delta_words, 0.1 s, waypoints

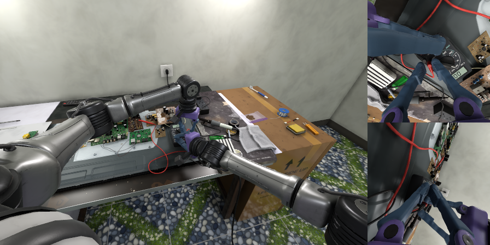R -21 451 483, -56 37 74, -21 -93 31, 0. L 15 447 517, 0 100 -1, -95 0 33, 15. Camera 528, 0 61 79, 100 0 0

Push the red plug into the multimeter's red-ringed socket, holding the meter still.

R up 11 near 1 tipnear 1 open 1 L left 1 up 16 away 1 tipaway 0 open 5
